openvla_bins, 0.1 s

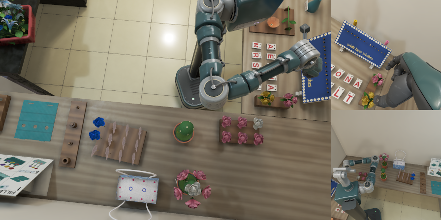R 564 -179 908, 1 7 100, 100 7 -1, 46, tips 15 5 124, 15 88 125, 6 44 74, -10 40 66, -22 39 59. Base. Camera 1238, 0 -22 -97

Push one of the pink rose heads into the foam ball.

118 141 135 123 127 128 125 128 126 128 128 130 128 128 128 129 128 128 129 128 128 129 128 128 128
